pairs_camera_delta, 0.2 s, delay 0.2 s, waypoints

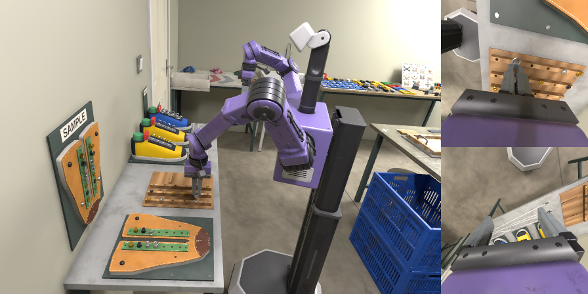R 122 -250 1376, -8 89 45, -25 42 -87, 94. L -90 165 1078, -8 88 46, -100 -5 -7, 9. Base. Camera 707, 8 -89 -45

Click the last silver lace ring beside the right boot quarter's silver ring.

R: position x=-1 y=+0 z=+0 | L: position x=-70 y=+40 z=-92 rotation rx=-0.5 ry=-0.1 rz=+0.2 grip=-9 | base forward=+0 left=+0 turn_left=+0.0
